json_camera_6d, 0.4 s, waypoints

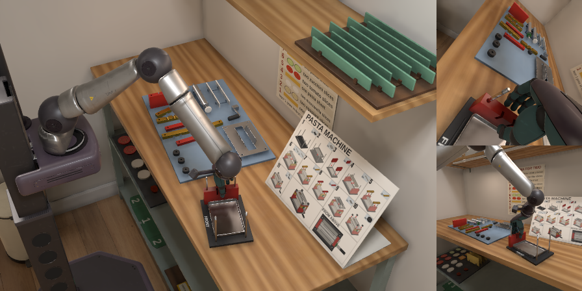R 9 142 1715, 7 76 65, -18 -63 75, 33, tips 15 23 124, 21 71 126, 4 71 125, -12 71 122, -27 72 110. Base. Camera 1290, -1 -76 -65
{"arm": {"position": [0.009, 0.142, 1.715], "rotation": [-0.981, 0.172, -0.090, -0.180, -0.631, 0.754], "gripper": 0.033, "thumb": [0.015, 0.023, 0.124], "index": [0.021, 0.071, 0.126], "middle": [0.004, 0.071, 0.125], "ring": [-0.012, 0.071, 0.122], "little": [-0.027, 0.072, 0.110]}, "base": [0.000, 0.000, 0.000]}

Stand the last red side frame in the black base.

{"arm": {"position": [0.006, 0.092, 1.681], "rotation": [-0.981, 0.172, -0.090, -0.180, -0.631, 0.754], "gripper": 0.033, "thumb": [0.015, 0.023, 0.125], "index": [0.021, 0.070, 0.126], "middle": [0.004, 0.071, 0.125], "ring": [-0.012, 0.071, 0.122], "little": [-0.027, 0.072, 0.110]}, "base": [0.000, 0.000, 0.000]}
